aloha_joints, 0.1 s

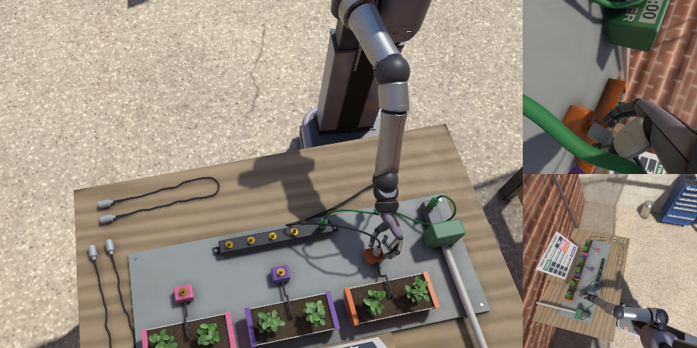R joints 98 -14 -16 59 6 18 -50, 721 -147 899, 56 -57 -61, 70 71 -2, 36, tips 13 15 105, 20 63 105, 5 64 106, -8 34 55. Torso joints 833. Base. Camera 1119 -522 2263, -44 4 -90, 11 99 0
[1.713, -0.236, -0.273, 1.028, 0.101, 0.321, -0.881, 0.45, 0.013, 0.015, 0.105, 0.020, 0.063, 0.105, 0.005, 0.064, 0.106, -0.008, 0.034, 0.055, 0.833, 0.000, 0.000, 0.000]

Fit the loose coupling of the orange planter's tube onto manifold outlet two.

[1.768, -0.259, -0.264, 1.101, 0.104, 0.336, -0.876, 0.45, 0.013, 0.015, 0.105, 0.020, 0.064, 0.105, 0.005, 0.065, 0.106, -0.008, 0.034, 0.056, 0.833, 0.000, 0.000, 0.000]
